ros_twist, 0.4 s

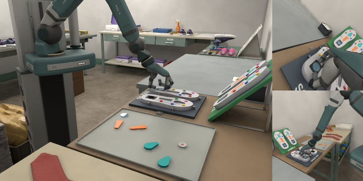R 449 360 29, -1 -1 -100, 75 66 -1, 23, tips 17 19 107, 17 72 107, 7 43 68. Camera 1171 -352 388, -74 58 -34, 62 79 0

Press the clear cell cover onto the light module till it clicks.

twist: {linear: {x: -0.035, y: -0.035, z: 0.006}, angular: {x: -0.08, y: 0.10, z: 0.00}}
gripper: {position: 0.022}
thumb: {thumb_x: 0.001, thumb_y: 0.005, thumb_z: -0.001}
index: {index_x: 0.000, index_y: 0.000, index_z: 0.000}
middle: {middle_x: 0.000, middle_y: 0.000, middle_z: 0.011}
